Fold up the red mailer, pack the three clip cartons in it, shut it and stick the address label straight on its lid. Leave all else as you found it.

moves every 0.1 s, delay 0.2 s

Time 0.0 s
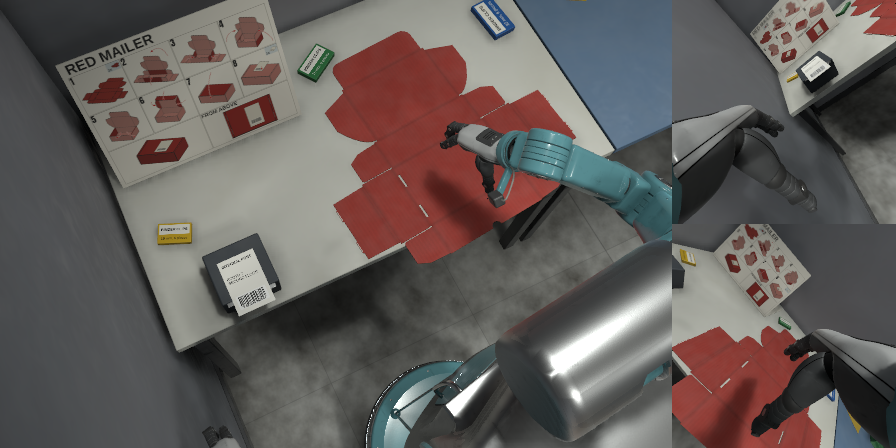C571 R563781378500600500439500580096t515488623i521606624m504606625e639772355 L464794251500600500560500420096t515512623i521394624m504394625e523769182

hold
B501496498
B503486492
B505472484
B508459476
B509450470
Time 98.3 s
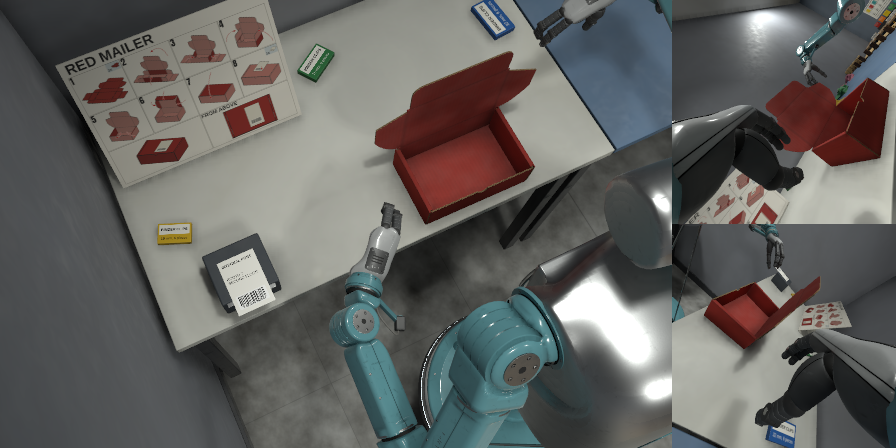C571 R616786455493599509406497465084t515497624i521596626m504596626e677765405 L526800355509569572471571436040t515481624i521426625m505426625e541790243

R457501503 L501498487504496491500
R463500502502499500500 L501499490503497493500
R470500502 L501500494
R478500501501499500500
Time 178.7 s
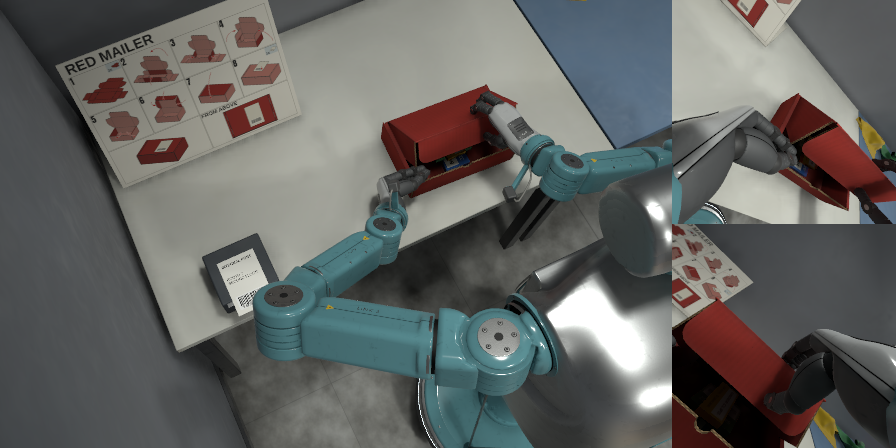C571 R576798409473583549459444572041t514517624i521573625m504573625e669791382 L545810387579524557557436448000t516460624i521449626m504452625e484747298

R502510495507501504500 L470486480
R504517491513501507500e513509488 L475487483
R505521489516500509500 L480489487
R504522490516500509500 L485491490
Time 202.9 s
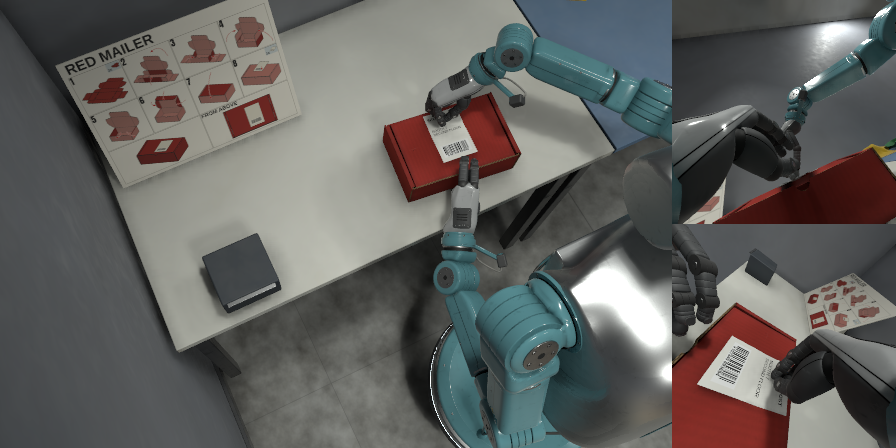C571 R560813421501600492400500491000t513542621i523551626m503552626e650773403 L569808386519535592514591462014t516468625i521439625m505439625e578801266

R505493485t504522491i497484492m501492496 L464492483e475495486
R508501480t506534481i497477486m502487492 L465493486e475496488
R507509483t505526486i498482490m501490495 L469493488e480496491
R504514490t504517491i500488494m502494496 L474494490e485497493
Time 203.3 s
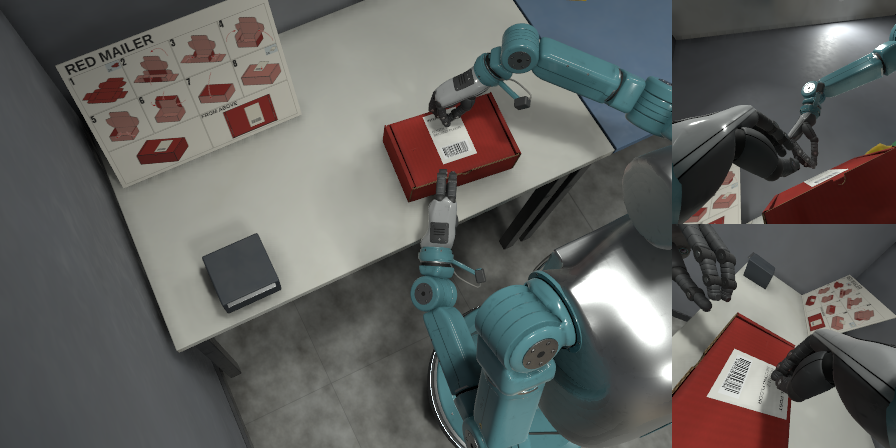C571 R562810416500600492400500492000t512547620i521548624m502551625e652773403 L557804379520535591514591462014t516468625i521439625m505439625e570800260

R501516496t503508496i502496499m502496498 L479496492e492498497
R500515499t503501498i504500501m502498499 L483497494e499499499
R500510500t503493501i506506503m502500501 L490499497
R501508499499500499500 L497500499
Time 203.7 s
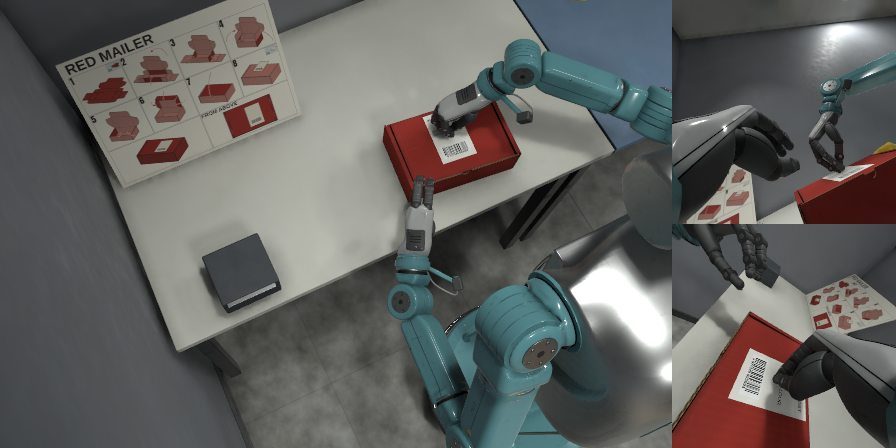C571 R563814412500600492400499492000t511549620i520546623m501552624e655777402 L546802375520535592514591462014t516468625i521439625m505439625e563798257

R502500499m500502502
R503491498
R502486496
R502485493t501506499i499496499m500498500
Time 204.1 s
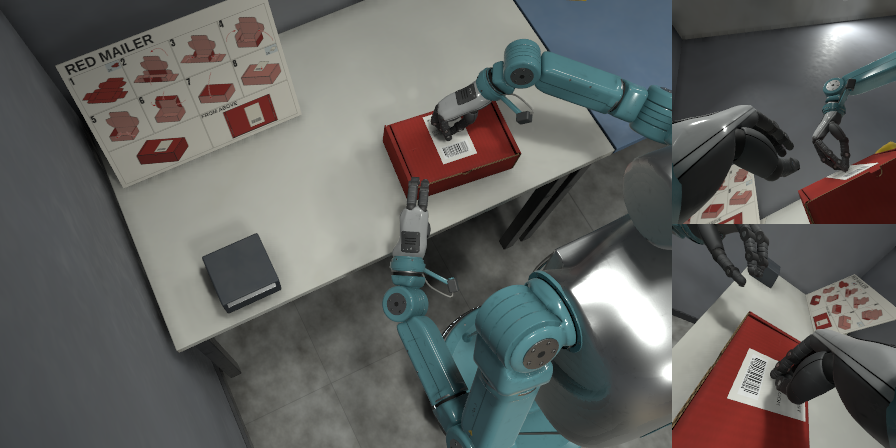C571 R563814412500600492400500492000t513544620i524551626m503552625e655777401 L545802375519535592514591462014t516468625i521439625m505439625e564798257

R505493486t503521491i497485493m501492496
R507501481t501493503i499501500m501499500
R506509484t500491504
R503513491
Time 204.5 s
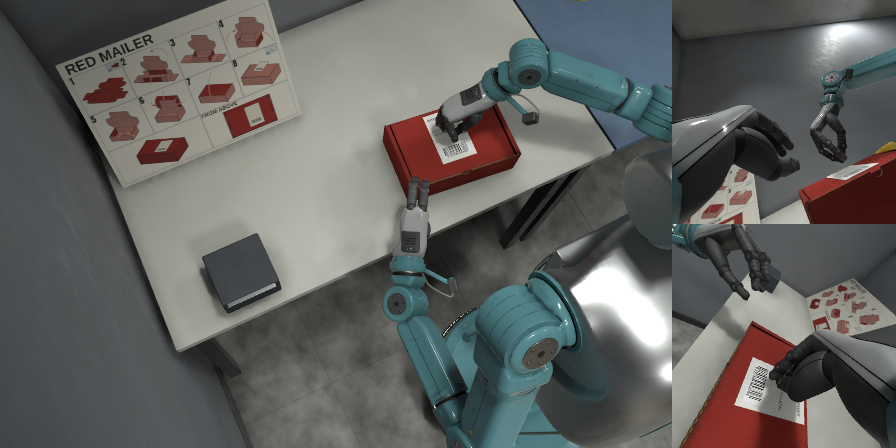C571 R565810408500600492400500492000t514549619i525544623m502551625e656777402 L545801375519535592514591462014t516468625i521439625m505439625e564798257

R501516497
R500515500t501499501
R500510500i499500500
Rt501502500i499499500
